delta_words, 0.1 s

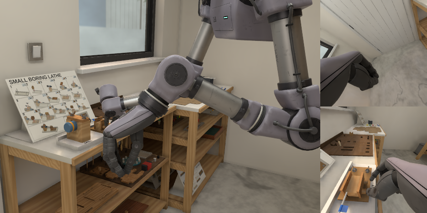R -217 427 1305, -41 86 30, 69 9 72, 10, tips 17 28 125, 22 64 125, 5 43 74, -11 40 66, -27 38 59. L -63 280 557, 4 99 -16, 100 -4 1, 0, tips 14 -41 123, 21 -51 125, 5 -50 125, -11 -51 122, -29 -52 109. Base. Camera 493, 1 25 97, 100 -4 0

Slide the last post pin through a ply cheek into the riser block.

R right 1 up 7 near 1 tipaway 0 close 1t499501500i500500500m500500500r500500499l500500500 L right 0 open 1t501498499i500503499m500501500r500500500 B500500500
